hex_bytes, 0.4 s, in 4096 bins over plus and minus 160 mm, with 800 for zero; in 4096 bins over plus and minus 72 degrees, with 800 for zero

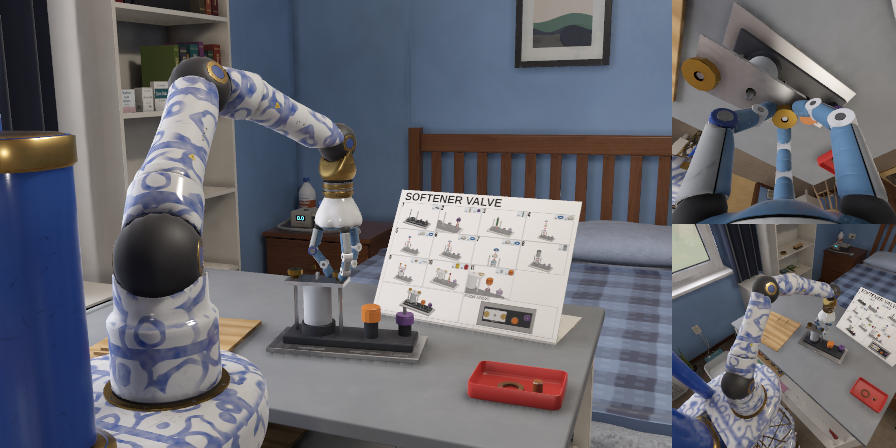R 0 355 1368, 0 100 0, 98 0 -22, 23, tips 0 -18 146, 17 9 146, -17 10 146. Base. Camera 510, 0 19 98, 100 2 0

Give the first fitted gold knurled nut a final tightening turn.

7FC7FC7C28008007FCC938006DF87996B8B28BA6BA8E58BB800800800
